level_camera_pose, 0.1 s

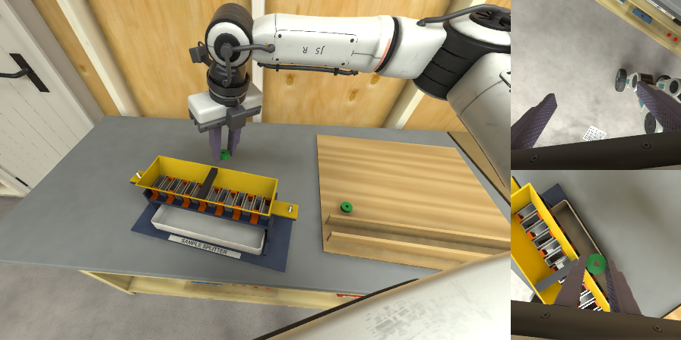R -75 342 358, -16 98 13, 82 6 57, 30. L -462 305 -106, 0 100 0, 83 0 56, 128. Base. Head -17 48. Camera 540, 0 75 66, 100 0 0
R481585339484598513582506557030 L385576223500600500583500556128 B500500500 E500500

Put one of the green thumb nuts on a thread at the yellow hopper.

R467583337479597514572506569000 L384576223500600500583500556128 E501500
